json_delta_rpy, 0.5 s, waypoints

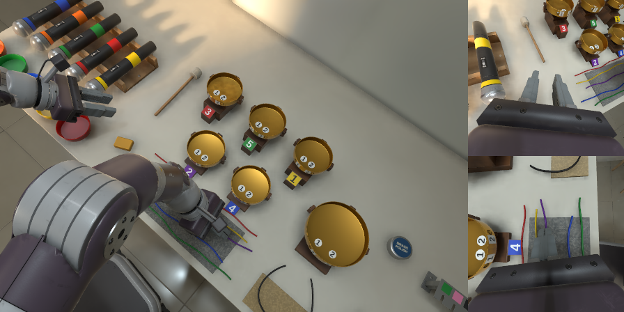R 510 -146 21, 16 -56 -81, -96 -28 0, 1. L 501 264 109, 70 -30 -65, -39 -92 1, 30. Camera 401 -199 749, 34 22 -91, 71 -69 10

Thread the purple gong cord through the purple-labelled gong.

{"right": {"position": {"x": -8.0, "y": 61.1, "z": 33.1}, "rotation": {"roll": -0.4, "pitch": -4.4, "yaw": 10.2}, "grip": 0.00}, "left": {"position": {"x": 0.0, "y": 0.1, "z": 0.2}}}
